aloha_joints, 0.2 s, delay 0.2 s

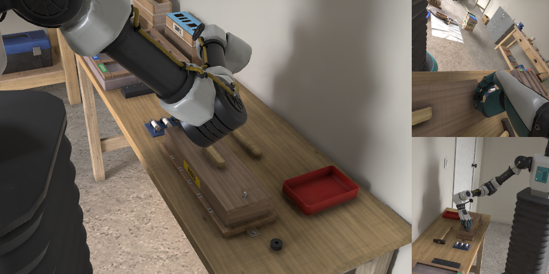R joints 10 40 85 74 -83 -70, 412 -384 886, 0 0 -100, 39 92 0, 15, tips 14 32 123, 24 63 125, 6 63 125, -10 43 56, -22 41 51. Torso joints 462. Base. Camera -591 -311 1504, 83 -10 -55, -11 -99 1
[0.167, 0.701, 1.490, 1.293, -1.450, -1.230, 0.16, 0.014, 0.032, 0.123, 0.024, 0.063, 0.125, 0.006, 0.063, 0.125, -0.010, 0.043, 0.056, -0.022, 0.041, 0.051, 0.462, 0.000, 0.000, 0.000]

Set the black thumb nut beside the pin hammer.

[0.428, 0.565, 1.214, 1.145, -1.880, -1.789, 0.00, 0.016, 0.055, 0.114, 0.022, 0.052, 0.120, 0.005, 0.051, 0.120, -0.010, 0.043, 0.056, -0.021, 0.041, 0.051, 0.462, 0.000, 0.000, 0.000]
